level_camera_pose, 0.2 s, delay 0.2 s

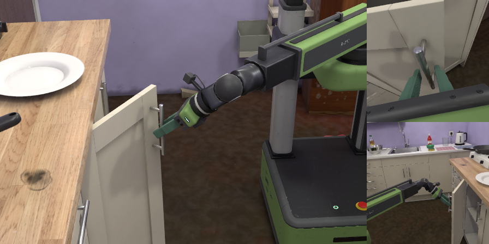R -83 823 1316, -72 64 26, 33 0 94, 32. Camera 1571, -1 52 85, 100 2 0
R479706579428564526533500594032

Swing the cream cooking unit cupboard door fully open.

R478706579428564526533500594000
